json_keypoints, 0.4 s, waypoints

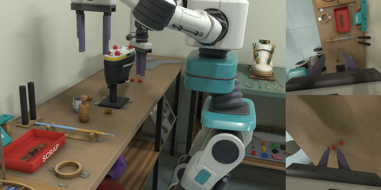R 417 -289 52, 0 0 -100, 75 -66 0, 30. L 393 362 291, 0 0 -100, 100 -1 0, 70. Base. Camera -19 1282 485, 24 -91 -32, -96 -27 4
{"right": {"points": [417.3, -288.4, 171.9, 398.3, -272.6, 51.9, 435.5, -305.3, 51.9]}, "left": {"points": [392.4, 362.4, 411.3, 437.5, 361.7, 291.4, 347.7, 362.7, 291.2]}, "base": [0.0, 0.0, 0.000]}

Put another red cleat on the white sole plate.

{"right": {"points": [417.7, -287.4, 142.8, 398.1, -272.2, 22.8, 436.4, -303.6, 22.8]}, "left": {"points": [392.2, 362.5, 411.3, 437.3, 361.7, 291.4, 347.5, 362.7, 291.2]}}
